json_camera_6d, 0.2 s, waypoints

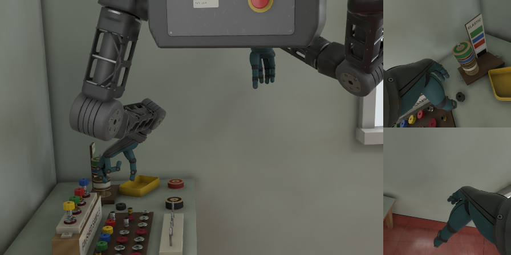R 207 -139 1640, 3 98 22, 33 -21 92, 96, tips 15 -12 123, 21 106 124, 4 106 125, -13 107 122. L -220 151 1625, 3 97 22, 100 -4 2, 65, tips 15 -7 124, 24 -87 125, 6 -87 125, -10 -40 66. Base. Camera 591, -3 -98 -21
{"right": {"position": [0.207, -0.139, 1.640], "rotation": [-0.944, -0.044, 0.328, 0.330, -0.213, 0.920], "gripper": 0.096, "thumb": [0.015, -0.012, 0.123], "index": [0.021, 0.106, 0.124], "middle": [0.004, 0.106, 0.125], "ring": [-0.013, 0.107, 0.122]}, "left": {"position": [-0.220, 0.151, 1.625], "rotation": [-0.028, -0.219, 0.975, 0.999, -0.038, 0.020], "gripper": 0.065, "thumb": [0.015, -0.007, 0.124], "index": [0.024, -0.087, 0.125], "middle": [0.006, -0.087, 0.125], "ring": [-0.010, -0.040, 0.066]}, "base": [0.000, 0.000, 0.000]}

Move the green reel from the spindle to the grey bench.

{"right": {"position": [0.207, -0.138, 1.640], "rotation": [-0.944, -0.044, 0.328, 0.330, -0.213, 0.920], "gripper": 0.096, "thumb": [0.015, -0.012, 0.123], "index": [0.021, 0.106, 0.124], "middle": [0.004, 0.106, 0.125], "ring": [-0.013, 0.107, 0.122]}, "left": {"position": [-0.229, 0.111, 1.624], "rotation": [0.031, -0.282, 0.959, 0.999, -0.034, -0.042], "gripper": 0.065, "thumb": [0.015, -0.007, 0.124], "index": [0.024, -0.087, 0.125], "middle": [0.006, -0.087, 0.125], "ring": [-0.010, -0.041, 0.066]}, "base": [0.000, 0.000, 0.000]}
